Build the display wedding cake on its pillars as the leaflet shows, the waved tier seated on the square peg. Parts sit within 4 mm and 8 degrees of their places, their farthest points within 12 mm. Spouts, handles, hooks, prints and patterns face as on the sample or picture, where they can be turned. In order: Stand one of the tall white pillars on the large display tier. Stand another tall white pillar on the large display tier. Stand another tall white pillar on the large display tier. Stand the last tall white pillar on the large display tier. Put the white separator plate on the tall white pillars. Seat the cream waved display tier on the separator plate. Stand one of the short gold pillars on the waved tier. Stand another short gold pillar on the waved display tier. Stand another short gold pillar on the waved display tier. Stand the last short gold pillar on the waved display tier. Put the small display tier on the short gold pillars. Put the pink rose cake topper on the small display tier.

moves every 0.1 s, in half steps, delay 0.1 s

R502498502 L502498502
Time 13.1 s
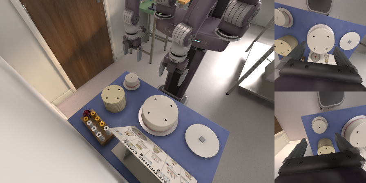C554 R496626408501600501580500441094e510502424 L544618355501600500580500440094e577503376

B505500504
B517500514
B531500526
L496504491 B542500535
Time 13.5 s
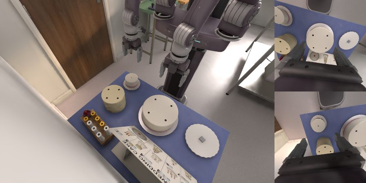C554 R495625403500600500582500443094e509502420 L545617351501600500582499442094e576503374

B547500538
B544500535
B534500528
B520500517
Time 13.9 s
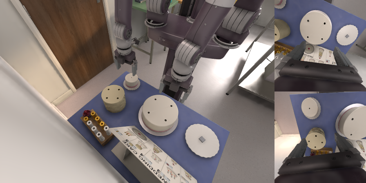C554 R488626377501600501587500451094e501502396 L542618331501600501587499450094e573503357

hold
hold
hold
hold
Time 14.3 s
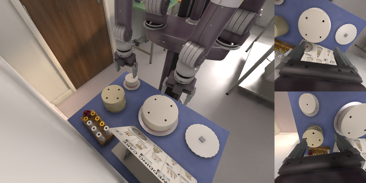C554 R489625372500600501589500454094e500501390 L544617328501600500588500453094e573502353

hold
hold
hold
hold
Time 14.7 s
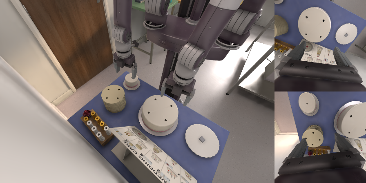C554 R488626371501600501589500454094e500502390 L543618326501600501588499453094e573503352

R503498504 L503498504
R502510502e500512498 L502510500e500512498
R500526500e500528498 L500526500e500528498
R500540500e500540498 L500540500e498540498
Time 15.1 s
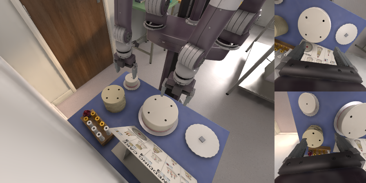C554 R488628372501600501589500454094e500503390 L544620327501600501588499453094e573504352

R502546500e497546496 L502546502e497546496
R502548502e497548495 L502548502e497548496
R502540502e500542498 L502542502e500544498
R502528502e504532507 L502528502e505534503
